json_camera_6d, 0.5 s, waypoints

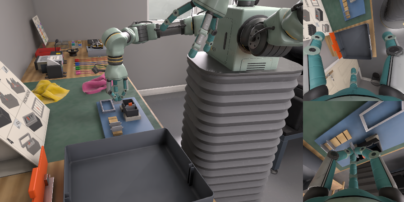R -144 -14 942, -1 90 44, 66 -32 68, 0, tips 0 -7 146, 9 6 147, -6 3 146. L 100 -161 605, -43 76 49, 78 4 62, 142, tips 0 82 147, 71 -41 147, -71 -41 147. Base. Camera 513, 1 -90 -44
{"right": {"position": [-0.144, -0.014, 0.942], "rotation": [-0.750, -0.299, 0.590, 0.661, -0.320, 0.679], "gripper": 0.000, "thumb": [0.000, -0.007, 0.146], "index": [0.009, 0.006, 0.147], "middle": [-0.006, 0.003, 0.146]}, "left": {"position": [0.100, -0.161, 0.605], "rotation": [-0.455, -0.647, 0.613, 0.782, 0.040, 0.622], "gripper": 0.142, "thumb": [0.000, 0.082, 0.147], "index": [0.071, -0.041, 0.147], "middle": [-0.071, -0.041, 0.147]}, "base": [0.000, 0.000, 0.000]}

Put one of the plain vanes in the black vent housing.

{"right": {"position": [-0.102, -0.029, 0.988], "rotation": [-0.750, -0.297, 0.590, 0.661, -0.324, 0.677], "gripper": 0.000, "thumb": [0.000, 0.002, 0.141], "index": [-0.005, -0.003, 0.138], "middle": [0.007, -0.004, 0.137]}, "left": {"position": [0.100, -0.161, 0.605], "rotation": [-0.455, -0.646, 0.613, 0.781, 0.041, 0.623], "gripper": 0.142, "thumb": [0.000, 0.082, 0.147], "index": [0.071, -0.041, 0.147], "middle": [-0.071, -0.041, 0.147]}, "base": [0.000, 0.000, 0.000]}
